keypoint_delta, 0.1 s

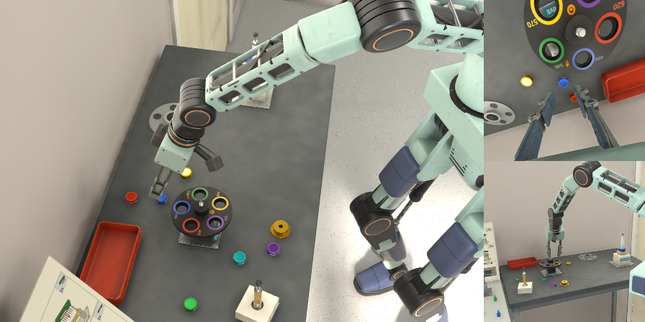R -164 1036 798, -33 94 10, -27 1 -96, 44. Camera 1105, 1 77 64, 100 -1 0

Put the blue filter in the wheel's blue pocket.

R498511500
